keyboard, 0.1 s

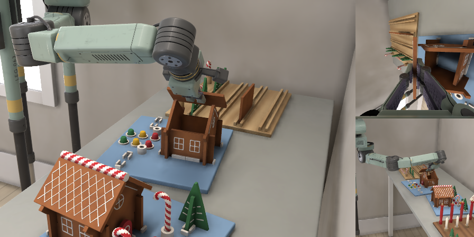R 54 322 875, 22 65 73, -19 76 -62, 7. Base. Camera 474, 1 40 91, 100 -3 0

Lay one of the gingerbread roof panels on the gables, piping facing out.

> f1
